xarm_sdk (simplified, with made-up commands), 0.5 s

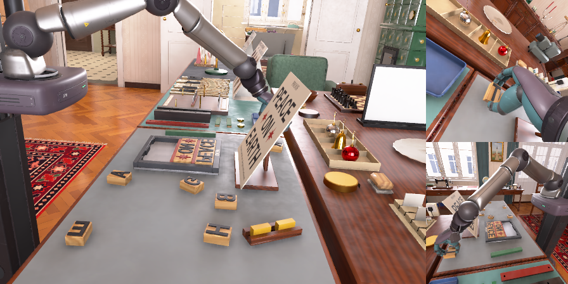R 747 246 54, 0 -1 -100, 100 -3 1, 47, tips 15 16 124, 23 77 125, 7 77 125, -10 40 59, -21 39 54. Base. Camera 579 -901 434, -3 93 -36, 100 5 5
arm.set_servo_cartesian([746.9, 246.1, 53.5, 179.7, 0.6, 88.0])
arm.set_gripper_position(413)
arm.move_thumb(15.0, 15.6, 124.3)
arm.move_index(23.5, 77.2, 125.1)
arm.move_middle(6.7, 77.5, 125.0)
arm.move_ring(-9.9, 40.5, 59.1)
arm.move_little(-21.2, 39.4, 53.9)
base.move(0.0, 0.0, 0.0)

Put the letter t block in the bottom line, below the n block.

arm.set_servo_cartesian([620.6, 222.1, 81.5, 180.0, 7.8, 93.5])
arm.set_gripper_position(284)
arm.move_thumb(16.0, 27.8, 122.2)
arm.move_index(22.9, 70.7, 124.4)
arm.move_middle(6.6, 72.1, 124.0)
arm.move_ring(-9.9, 42.2, 55.6)
arm.move_little(-21.1, 40.4, 52.4)
base.move(-0.1, -0.1, 0.0)
